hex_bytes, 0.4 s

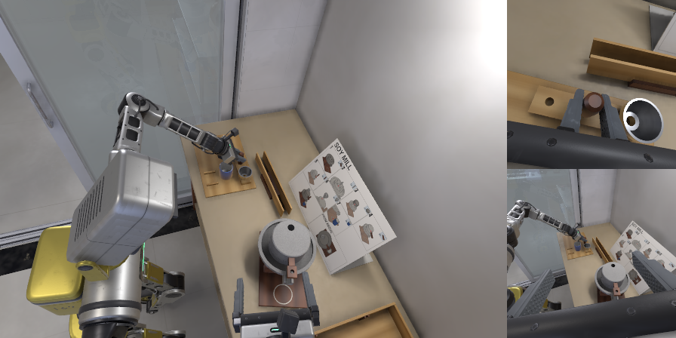R 101 594 163, 3 42 91, 97 -21 7, 110. L 69 1095 830, 67 71 22, 32 0 -95, 23. Base. Camera 1162, 9 81 57, 99 -11 0

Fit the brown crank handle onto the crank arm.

80080080080080080000098489A65B79B7E985FFFF800800800
